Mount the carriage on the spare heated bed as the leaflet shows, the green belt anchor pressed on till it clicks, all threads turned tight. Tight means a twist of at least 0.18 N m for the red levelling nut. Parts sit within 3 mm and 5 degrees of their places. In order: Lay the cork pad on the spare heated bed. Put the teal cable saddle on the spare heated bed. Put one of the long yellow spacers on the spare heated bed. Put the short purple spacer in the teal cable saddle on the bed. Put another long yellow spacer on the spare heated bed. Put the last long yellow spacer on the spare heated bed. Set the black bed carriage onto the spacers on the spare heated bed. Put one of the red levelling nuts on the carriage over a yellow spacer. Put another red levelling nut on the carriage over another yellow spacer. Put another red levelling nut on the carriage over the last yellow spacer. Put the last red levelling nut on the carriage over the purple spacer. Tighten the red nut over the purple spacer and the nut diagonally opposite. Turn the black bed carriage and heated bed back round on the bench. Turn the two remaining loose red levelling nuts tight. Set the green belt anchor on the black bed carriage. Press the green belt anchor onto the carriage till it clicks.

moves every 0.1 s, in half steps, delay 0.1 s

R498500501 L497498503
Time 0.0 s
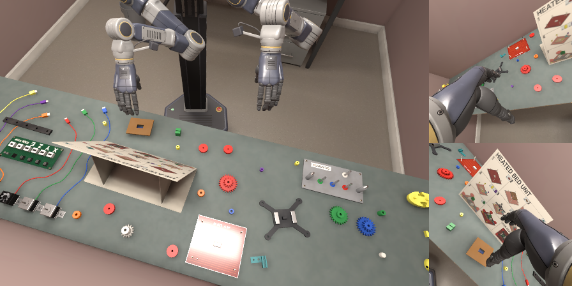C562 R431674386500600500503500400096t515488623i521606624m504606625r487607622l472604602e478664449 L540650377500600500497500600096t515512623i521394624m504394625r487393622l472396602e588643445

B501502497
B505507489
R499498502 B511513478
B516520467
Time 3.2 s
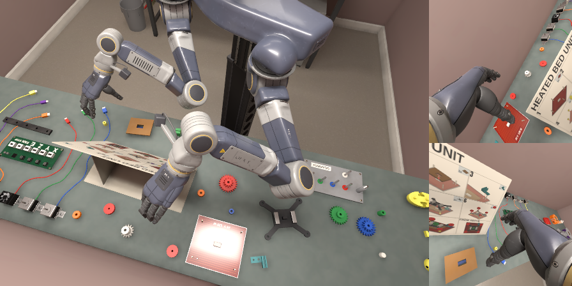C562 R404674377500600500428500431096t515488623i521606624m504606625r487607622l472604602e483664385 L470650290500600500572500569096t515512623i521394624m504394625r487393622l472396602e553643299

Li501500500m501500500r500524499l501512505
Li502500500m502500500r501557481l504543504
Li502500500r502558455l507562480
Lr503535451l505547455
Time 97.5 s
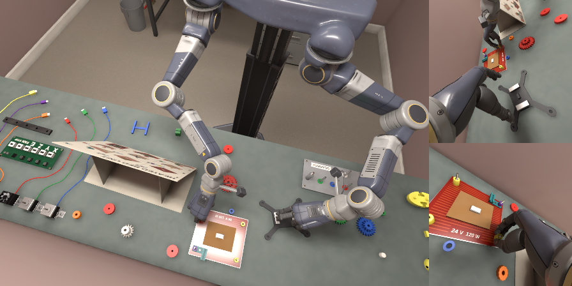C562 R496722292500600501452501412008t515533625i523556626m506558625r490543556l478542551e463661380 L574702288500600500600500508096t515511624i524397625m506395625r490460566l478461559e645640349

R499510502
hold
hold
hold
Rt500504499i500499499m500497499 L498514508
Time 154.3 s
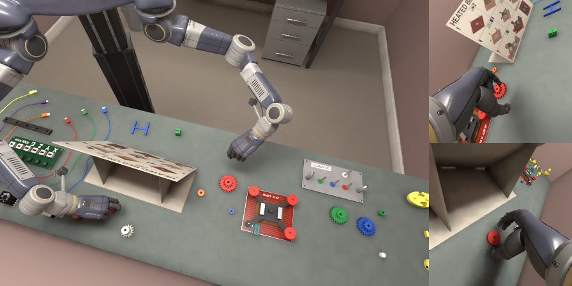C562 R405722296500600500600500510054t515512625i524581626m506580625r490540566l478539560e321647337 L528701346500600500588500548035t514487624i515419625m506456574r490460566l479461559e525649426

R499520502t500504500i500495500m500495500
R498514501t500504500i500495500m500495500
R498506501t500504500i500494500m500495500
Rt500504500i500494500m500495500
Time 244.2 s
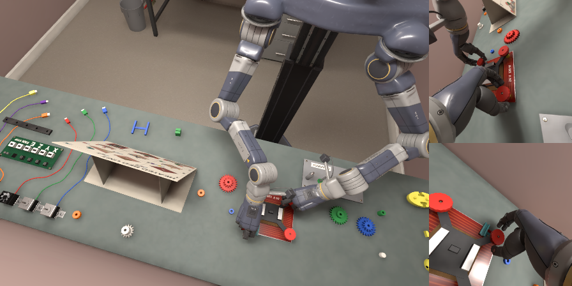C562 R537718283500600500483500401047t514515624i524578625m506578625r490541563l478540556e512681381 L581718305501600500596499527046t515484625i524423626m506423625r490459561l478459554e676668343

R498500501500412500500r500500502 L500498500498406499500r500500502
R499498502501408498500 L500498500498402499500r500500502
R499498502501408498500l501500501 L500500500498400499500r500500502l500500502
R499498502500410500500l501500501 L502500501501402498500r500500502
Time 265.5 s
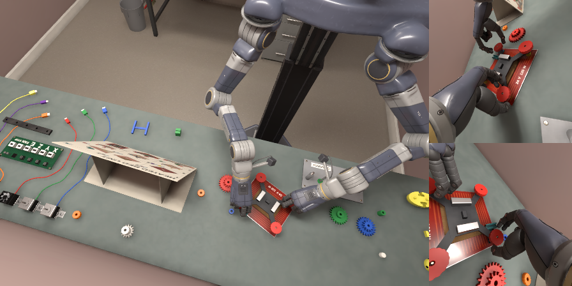C562 R532718303500600500509500400047t515515624i524577625m506578625r490540566l478539559e507690401 L581718304500600500597500526047t515485624i524422626m506422626r490460566l478461559e677664340

hold
L501500502
hold
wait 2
R503498505500502500500t500505500i500496500m500495500 L499498502t500495500i500506500m500505500
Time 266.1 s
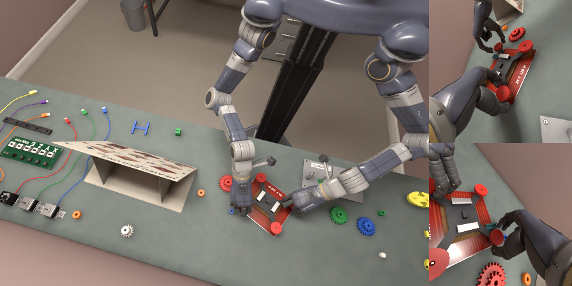C562 R532718303500600500509500400047t515515624i524577625m506578625r490540566l479539559e507690401 L581718304500600500597500526047t515485624i524422626m506422626r490460566l478461559e678664340

R505500505 L498498501500502500500
R503500505500502500500i500496500m500496500 L498498501500504500500t500495500i500506500m500505500
R501498502500502500500t500499500i500496500m500496500 Lt499496500i500507500m500505500
R499498502500504500500i500496500m500496500 L501498502498504499500t499501500i500502500m500505500
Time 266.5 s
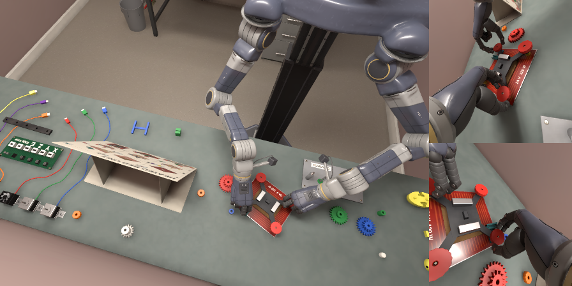C562 R532718303500600500507500400039t515519624i524573625m506573625r490540566l479539559e508690401 L581718304500600500597500524037t515481625i524429626m506428626r490460566l478461559e677664340

R499500502500506500500t501506499i500498500m500498499 L501498502498506499500t500493499i499506499m500503499
R499500502500512500500t502522495i499492498m500491497r500500498l500500498 L502498501500512500500t502477494i498513496m500510496r500500497l501500498
R499498502500520500500t503536489i498485496m500485494r500500497 L502498501500520500500t503463487i497520493m500516493
R499498502500528500500t505539486i498482495m500482493r500500497l500500497 L501498502500528500500t503460484i497522492m500519492r500500497l501500497
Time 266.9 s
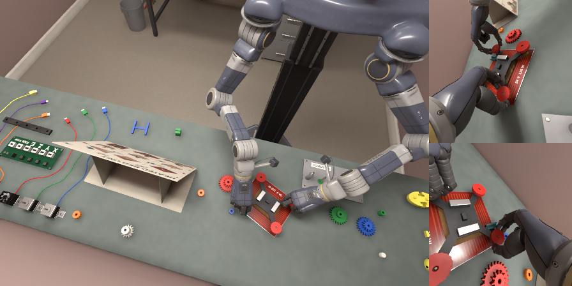C562 R532718303500600500498500400035t514521624i524571625m506571625r490540564l479539558e509691401 L581718304500600500599500515034t517478624i524429626m506429625r490460564l479461558e677663339

R499498502500530500500t506539485i497480494m499480492r500500497e506500493 L501498502500530500500i497524492m500519492r500500497e488486482
R498498501500520500500m499479492r500500497l501501498 L499498504500520500500r500500497l500500498
Rt509539485r500500497l501501498 Lt498462485r500500497l500500498
Rt511540485r500500497l500501498 Lt496462485m500518493r500500497l500500498
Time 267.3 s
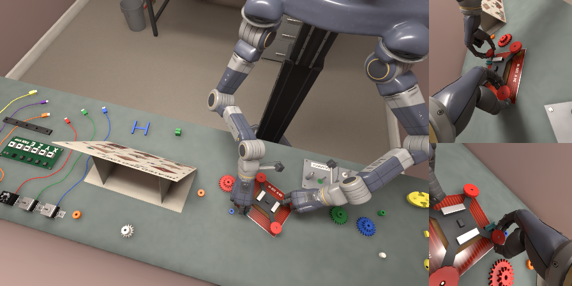C562 R533718303500600500484500401033t510522624i524569625m507571625r490540561l479540555e510691400 L581718303500600500600500501033t521477624i524429626m506430625r490460561l479460555e675661337

hold
R498498501498504501500t512540484r500501497l500500498 L500498506501506498500r500499497l500499498
R498498501499526502500 L501498504501526498500
R498498501500544500500t513540484l500501498 L501498504500544500500t495462485l500499498
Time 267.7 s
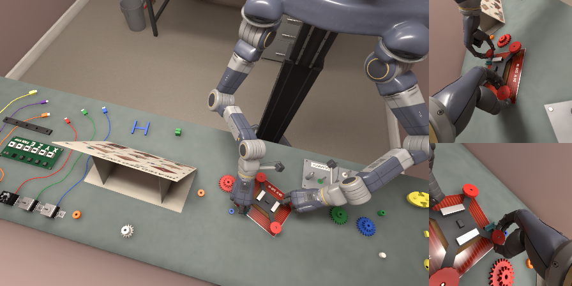C562 R533718304500600500480500402033t510521624i524569625m507571625r490541558l479541553e510691400 L581718303500600500600500498033t521477624i524429626m505430625r490459558l479460553e675661336

R496498499498534499500 L500498506502536501500t493461484r499499499
Rt517541484i497483495r499501499
R496498501499506502500 L502498509500506500500t491461484r500498499l500499499
Rt519542483i497484495r500502499
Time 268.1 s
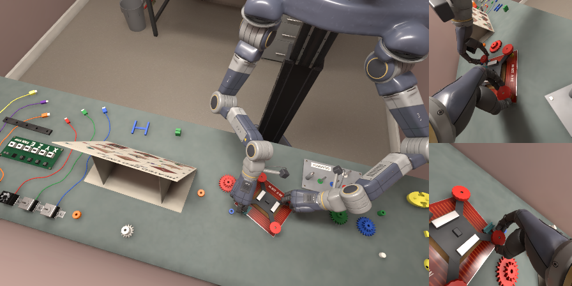C562 R533718304500600500463500407033t507521624i525567625m507571625r490541556l478542551e513691398 L581718303500600500598500480033t522477624i523429626m505431625r490458557l478459551e672661334

hold
R496498499500506500500t520542483 L500498508500508500500t490461484
R496498499500528500500 L500498508501530498500
R496498499498548499500 L500498508501548498500
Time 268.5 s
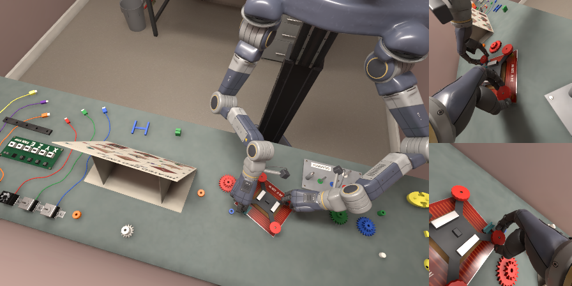C562 R533718304500600501459501409033t510521624i525567625m507571625r490543556l478542551e513691397 L581718303500600499597500476033t520478624i523429626m505430625r490457556l478458551e672661334

R496498499498536499500t518543482 L500498506502536501500t491461484i498523493
Rt509540483i497487495m498480492
Rt493519491i499490497m499487496
Rt492511496m500495500 Lt498462485m500521492
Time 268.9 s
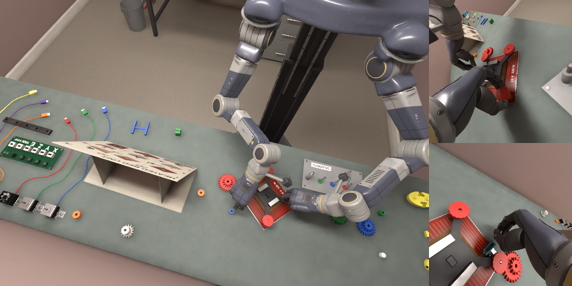C562 R532718303500600500442500419000t527552615i522558622m505550617r490543556l478542551e515690394 L581718303500600500591500458033t508477624i525432625m506428625r490457556l478458551e667660331

Rt488481510i502507503m501511508r500497510l501497508 Lt503462486i497519494
Rt489486509i501502503m501508508 Lt507462486m500522491
Rt491489507m501504505
Rt497501501i500496500m500498501l500500502 L499498502500500500500t508462485
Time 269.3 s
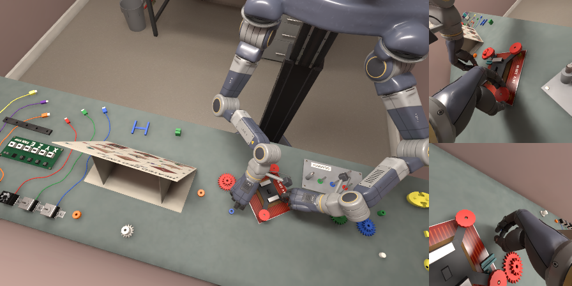C562 R532718303500600500442500419005t516539624i523561626m506557625r490540565l479539558e515690394 L581718303499600500591501458032t507478623i526433625m507428625r490457556l478458551e667660331

Rt500505500i500494499m500496500 Lt509461485i496518494
Ri500494500m500496500
Rt500499500i500499500m500501500 Lt509465489i496517495m498520493
Rt500486500i500510500m500513500 Lt504483496i498508498m499509497
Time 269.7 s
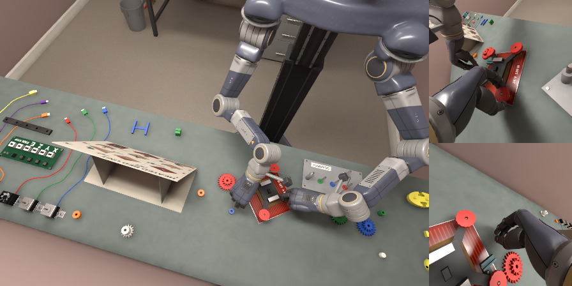C562 R532718303500600500442500419000t515542624i523555626m506553625r490540566l479539559e515690394 L581718303499600501591501458032t508478624i526433625m507428625r490457556l478458551e667660331

Rt500478500i500516500m500519500 Lt499500500i501500500m501500500
Rt500473500i500520500m500524500 Lt499501500i500498500m501498500
Rt500473500i500527500m500526500 L501496502t500502500i500497500m501497500
Rt500474500i500528500m500527500 Lt500503500i500496500m500496500
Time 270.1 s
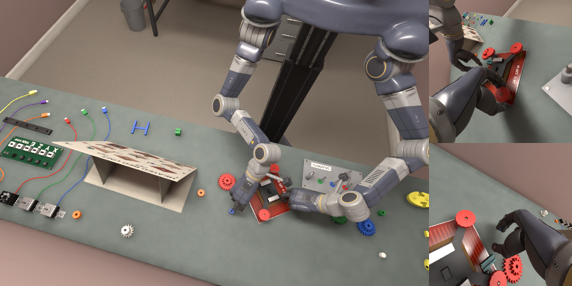C562 R532718303500600500442500419044t515517625i523574626m506577625r490540566l479539559e515690394 L581718304499600501591501458037t507480624i526430626m508426626r490457556l478458551e667660331

Rt500477499i500525499m500523500 Lt503508500i500490500m500491500r500502502l500501501
Lt505508500i499490500m499492500r500502506l501502505
L499500502t506504500i498493500m499497500r500500505l500501504
Li498498500m499501500r500501503l500500504
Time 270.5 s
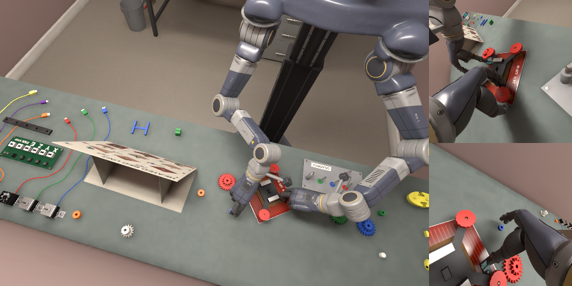C562 R532718303500600500442500419096t515490624i524604625m506603626r490540566l479539559e515690394 L581718304499600501591501458054t511488624i525420626m507417626r490459560l478460554e667660331

Lr500500502l500501504
Lt501499501
L499496502r500500502l501501503
R499486502 Lr500500502
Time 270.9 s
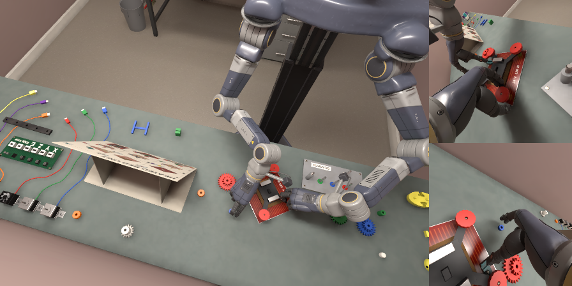C562 R532718303500600500442500419096t515489624i524604625m506604625r490540566l479539559e515690394 L581718304499600501591501458054t514488624i524419626m506419626r490459563l478461558e667660331

R501470502 L499494502t501500500
R509460507500494500500 L499482502r500500502
R518462511500486500500 L501466502
R523470513500478500500 L504458499500494500500
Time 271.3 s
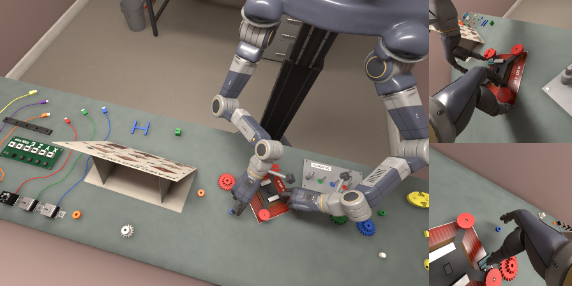C562 R534712304500600500445500417096t515489624i524604625m506604625r490540566l479539559e515689392 L581715303499600501591501458053t515487625i524419626m506419626r490459565l479461560e667660331

R524480511500470500500 L506458493500484500500
R526490511500466500500 L507464491500476500500e520484501
R525494513500466500500 L507474490500468500500e525486507
R525494513500466500500 L510484488500464500500
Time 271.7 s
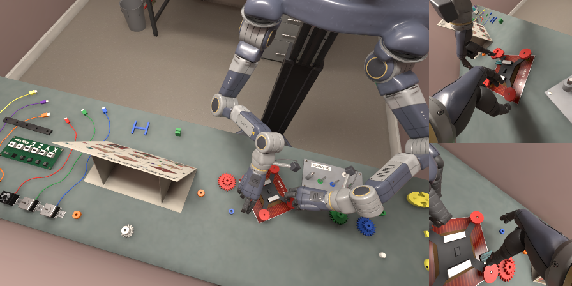C562 R539708306500600500465500406096t515489624i524604625m506604625r490540566l479539559e514690394 L582707302499600500596501471053t515487625i524419626m506419626r490459566l479461560e671656331

R526496511500466500500 L510486486500464500500
R528498512500466500500 L510488486500464500500
R525498513501466498500 L511490484498464499500
R525500513501466498500e488498507 L511492484498464499500
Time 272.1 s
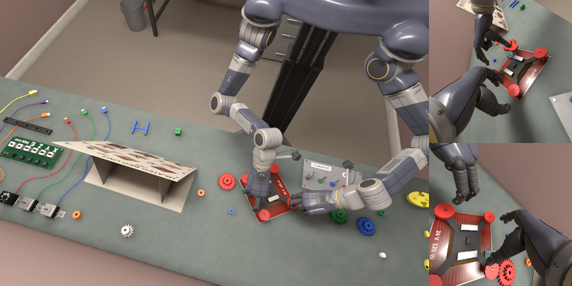C562 R546707309500600500494500400096t515489624i524604625m506604625r490540566l479539559e513691397 L585704298499600500600501502053t515487625i524419626m506419626r490459566l479461560e677655335

R525500513498466499500 L511494484500464500500e517490507
R525498513498466499500 L513496483500464500500
R525500513500466500500 L513496483500464500500
R526500511500466500500 L511496484500464500500
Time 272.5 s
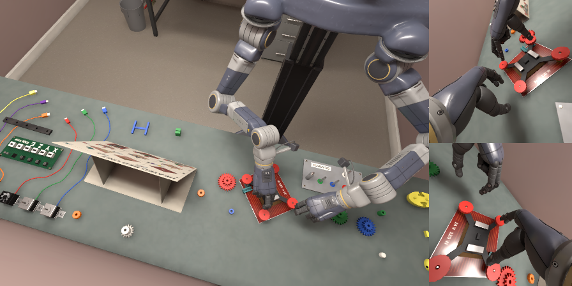C562 R551708311500600500517500401096t515489624i524604625m506604625r490540566l479539559e511690398 L587703294499600500596501526053t515487625i524419626m506419626r490459566l479461560e680654336

R526502511500468500500 L511498484500464500500
R525508513500476500500 L511498482500464500500
R527514514500488500500 L513496483500464500500e504496501
R520512510501496498500 L513496485498464499500
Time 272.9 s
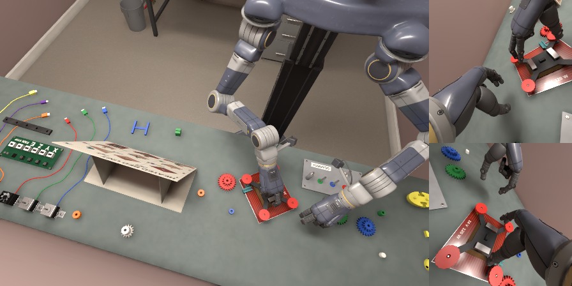C562 R557710314500600500538500407096t515489624i524604625m506604625r490540566l479539559e511690398 L590703289499600500584501555053t515487625i524419626m506419626r490459566l479461560e683654338

R509506507 L513498483498464499500
L511498484500464500500
L511496482500462500500
L511498482500462500500
